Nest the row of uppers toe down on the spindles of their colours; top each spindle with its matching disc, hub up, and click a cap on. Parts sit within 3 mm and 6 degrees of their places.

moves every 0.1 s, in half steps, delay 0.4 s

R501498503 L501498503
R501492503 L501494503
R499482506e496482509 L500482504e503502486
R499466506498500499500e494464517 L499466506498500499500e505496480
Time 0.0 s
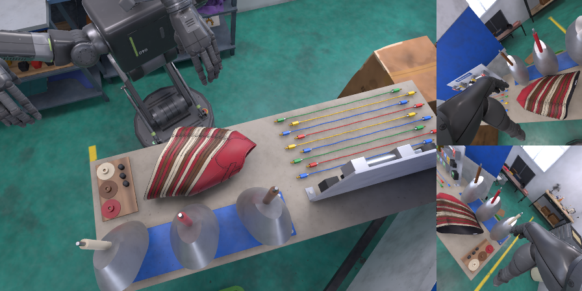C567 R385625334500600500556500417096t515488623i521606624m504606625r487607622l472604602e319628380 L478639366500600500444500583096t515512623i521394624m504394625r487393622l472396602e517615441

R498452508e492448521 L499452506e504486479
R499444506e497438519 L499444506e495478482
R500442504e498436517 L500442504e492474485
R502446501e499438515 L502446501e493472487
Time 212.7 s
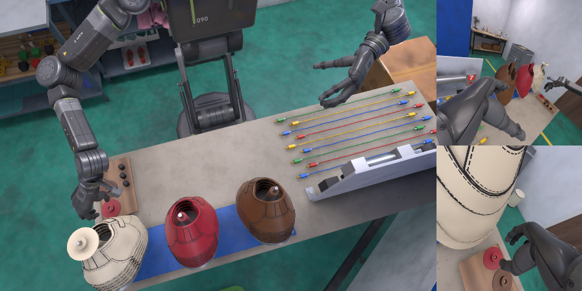C567 R393725291501600502436502423039t515519625i524574626m507574626r490540566l478539559e373665380 L564653360415553498502507600096t516512623i521398625m503394626r487393622l473398604e623644461

hold
hold
hold
R502498496
hold
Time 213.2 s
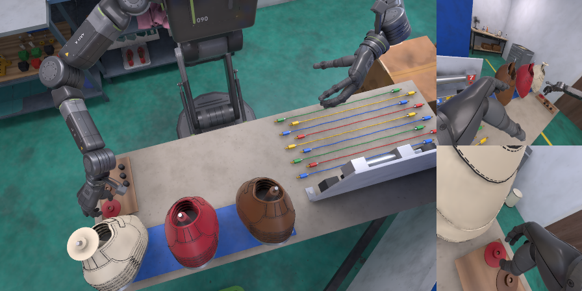C567 R392730293500600499435500424039t515519625i524574626m507574626r490540566l478539559e372667382 L564653360415553498502507600096t516512623i521398625m503394626r487393622l473398604e623644461

hold
hold
R499526502
R499550502
R501558503e513518496
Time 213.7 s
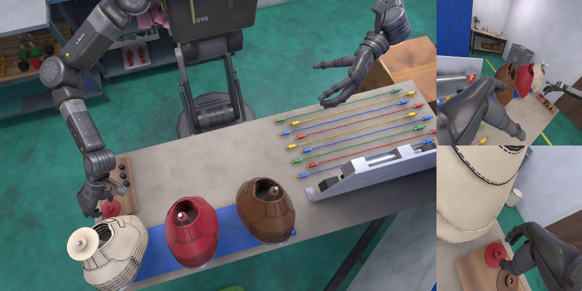C567 R392730292500600500435500424039t515519625i524574626m507574626r490540566l478539559e373667382 L564653360415553498502507600096t516512623i521398625m503394626r487393622l473398604e623644461

R500542500500502500500
R500526500
R500514500t500504500i500496500m500497500
Rt500507500i500494500m500494500
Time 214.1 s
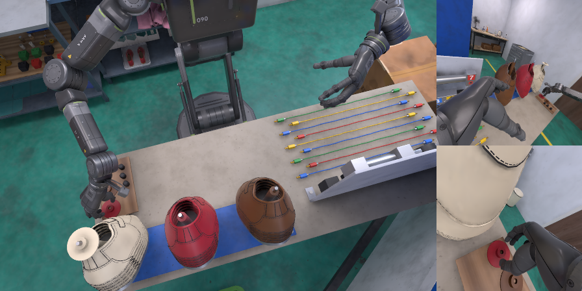C567 R392737292500600500435500424039t515519625i524574626m507574626r490540566l478539559e375670381 L564653360415553498502507600096t516512623i521398625m503394626r487393622l473398604e623644461

Ri500494500
Rt500506500i500494500m500494500
R502500501t500505500i500494500m500494500
Rt500505500i500494500m500494500
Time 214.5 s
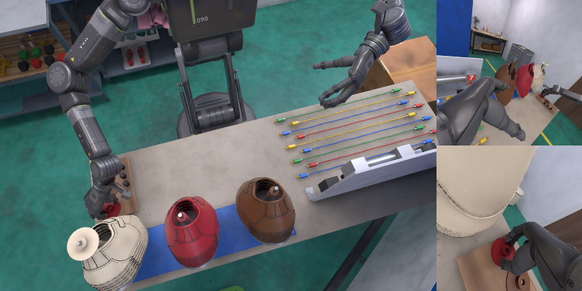C567 R392741292500600500435500424033t515523625i524571626m507571626r490540566l478539559e376671381 L564653360415553498502507600096t516512623i521398625m503394626r487393622l473398604e623644461

Rt500505500i499494500m500494500
Rt500502499i499498499m500498499
Rt500507498i499497499m499497498r500500499l500500499
Rt501512496i499495498m499496497r500500497l501500497
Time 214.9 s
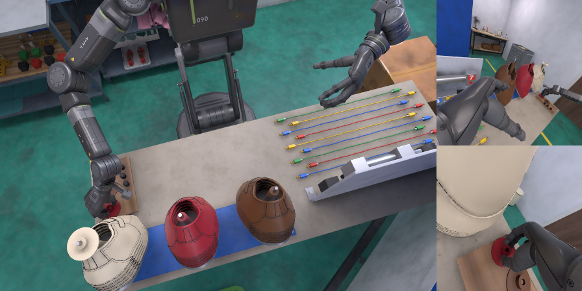C567 R392741292500600500435500424021t515528625i524564626m507564626r490540566l478539559e376671381 L564653360415553498502507600096t516512623i521398625m503394626r487393622l473398604e623644461

R498498499t501509498i499496499m500497499
R500488500r500500497
R499474502m500496499r500500497l501500498
R500456500t500508498l500500498
R500448500r500500497l500500498
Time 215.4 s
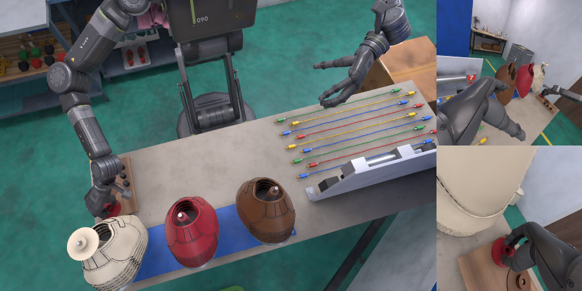C567 R392741292500600500435500424018t515530624i524563626m506563625r490540564l479539557e376671381 L564653360415553498502507600096t516512623i521398625m503394626r487393622l473398604e623644461

R500460500r500500497l500500498
hold
Rr500501498l500501498
hold
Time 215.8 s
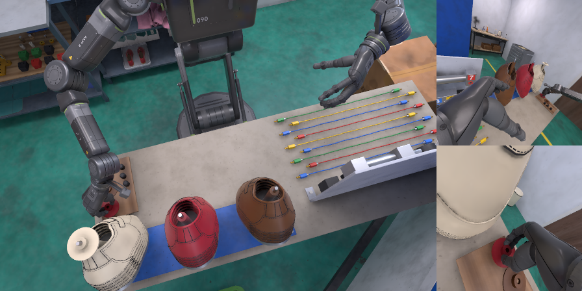C567 R392734292500600500435500424019t515529624i523563626m506563626r490540561l479539555e374668381 L564653360415553498502507600096t516512623i521398625m503394626r487393622l473398604e623644461

hold
R519466498505496498500r499501499l500501499
R542430496509490496500
R564392492513484493500
R577376494516480490500r500502499
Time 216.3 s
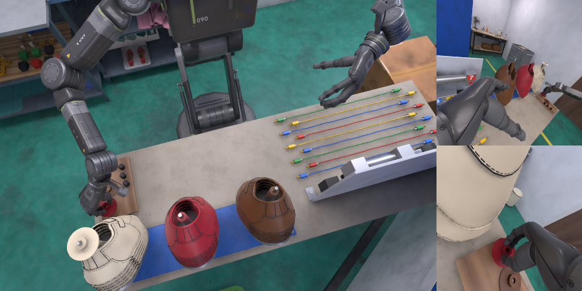C567 R392732292500600500435500424019t515529624i523563626m506563626r491541558l479540552e373668381 L564653360415553498502507600096t516512623i521398625m503394626r487393622l473398604e623644461

R585362491512478488500i500495498
R586364489508476488500t500510497m500495498e525468454
R589364484504476487500t501511497i499494498l500501499e532466449
R588366477500474487500t501509497i499496499
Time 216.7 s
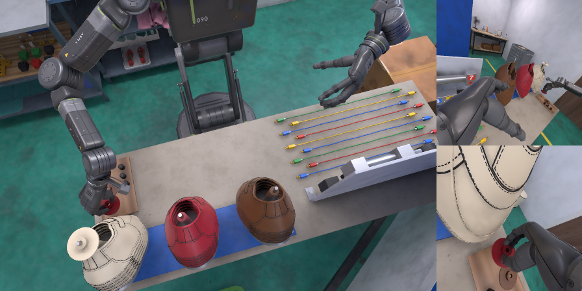C567 R403714292504600508442509419019t515529624i523563626m506563626r490542557l478541552e375664377 L564653360415553498502507600096t516512623i521398625m503394626r487393622l473398604e623644461

R588370472495474488500t501507498i499497499m500496498
R589370469492474489500
R592370468489476490500
R595370467488476492500t500508498
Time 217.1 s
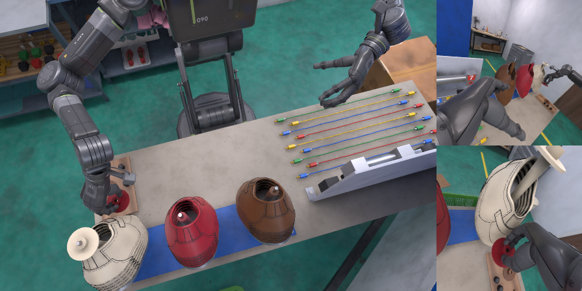C567 R421688289511599512458516411018t515530624i524563625m506563625r490543556l478542551e381657367 L564654360415553498502507600096t516512623i521398625m503394626r487393622l473398604e623644461

R597376466487476496500
R604382467485474499500
R614400468486474506500
R618424469488476514500e600434460
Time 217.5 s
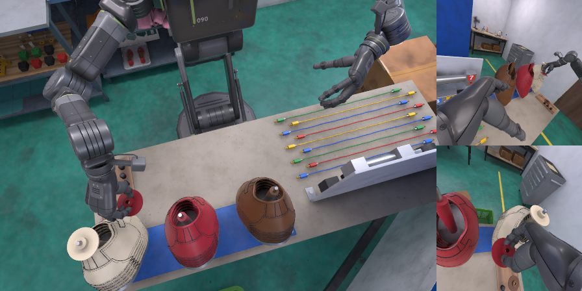C567 R439662282515598508475512404019t515529624i524563625m506563625r490543556l478542551e393650355 L564653360415553498502507600096t516512623i521398625m503394626r487393622l473398604e623644461

R608458476492480521500
R582486483494484521500t501510498i500496499
R546502492496490513500t501511497i499495499m500495498
R514502498497496505500t501508498i500496499m500496499
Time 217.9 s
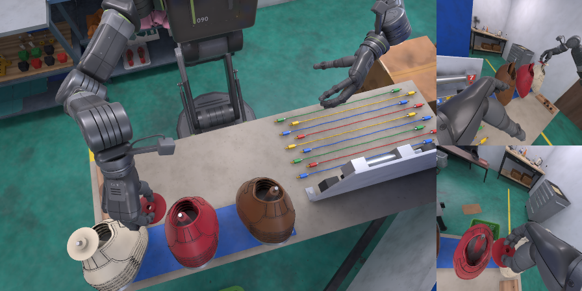C567 R461643275511599502492503400018t515529624i524563625m506563625r490543556l478542551e412638346 L564654360415553498502507600096t516512623i521398625m503394626r487393622l473398604e623644461

Ri499496499
hold
hold
hold
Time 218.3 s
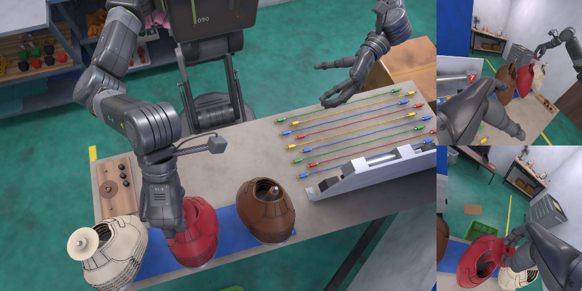C567 R472642272500600500499500400018t515530624i524563625m507564625r490543556l478542551e422633343 L564654360415553498502507600096t516512623i521398625m503394626r487393622l473398604e623644461

hold
hold
hold
hold
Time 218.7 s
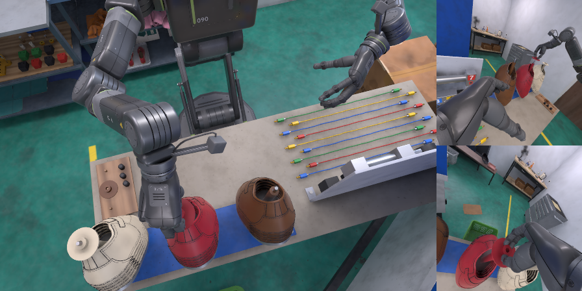C567 R472642272500600500499500400018t515530624i524563625m507564625r490543556l478542551e422634343 L564654360415553498502507600096t516512623i521398625m503394626r487393622l473398604e623644461

R494506504
R493514505
R493516505
R494510504
R496510503
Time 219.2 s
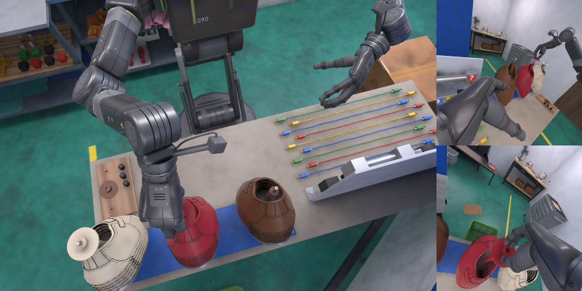C567 R472642272500600500499500400018t515530624i524563625m507564625r490543556l478542551e422634343 L564654360415553498502507600096t516512623i521398625m503394626r487393622l473398604e623644461

R497510501
R497510501
R496510503
R496506503
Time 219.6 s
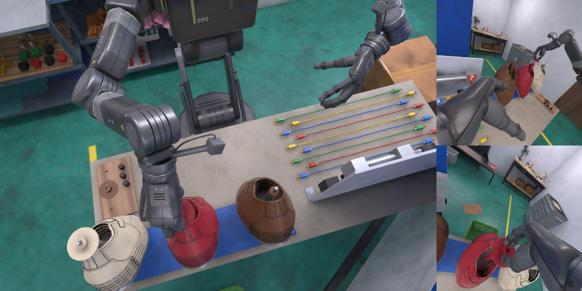C567 R471645273500600500499500400018t515530624i524563625m507564625r490543556l478542551e420636344 L564654360415553498502507600096t516512623i521398625m503394626r487393622l473398604e623644461

hold
hold
hold
hold
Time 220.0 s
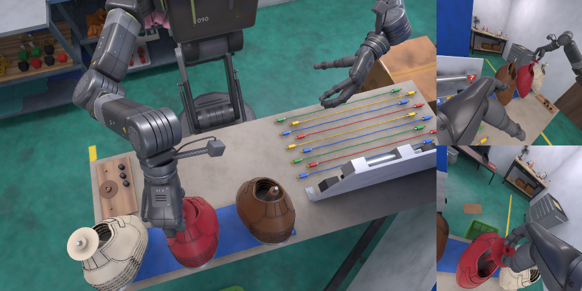C567 R471647273500600500499500400018t515530624i524563625m507564625r490543556l478542551e420638344 L564654360415553498502507600096t516512623i521398625m503394626r487393622l473398604e623644461

hold
R495498502
hold
R494498504
Rt500509498m499495498
R495498502i499495499
Rt500510497i499494498m499494497
R495504502
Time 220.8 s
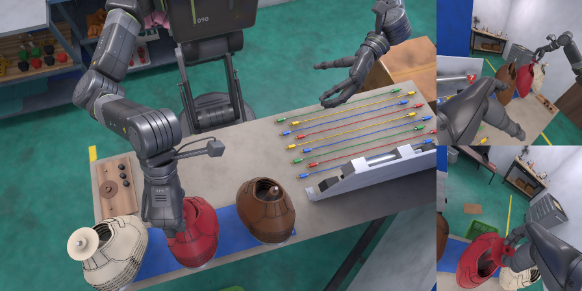C567 R471647273500600500499500400018t516530624i524563625m507563625r490543556l478542551e420638344 L564654360415553498502507600096t516512623i521398625m503394626r487393622l473398604e623644461

R495516502t499510497m500495498
R495522502
R495520502
R495514502t500505499i500497499m500497499
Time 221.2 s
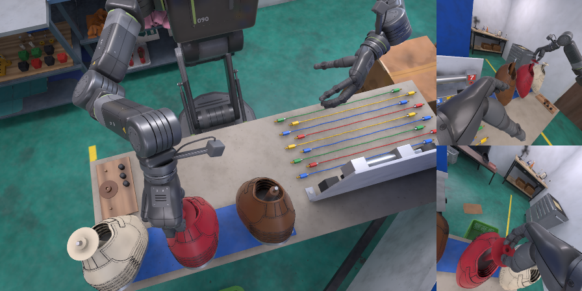C567 R471647273500600500499500400018t516530624i524563625m506563625r490543556l478542551e420638344 L564654360415553498502507600096t516512623i521398625m503394626r487393622l473398604e623644461

Rt501500500i500501500m499500500
Rt500499500m500501500
Rt500498500i500502500m500502500
Rt499498500i500502500m500502500
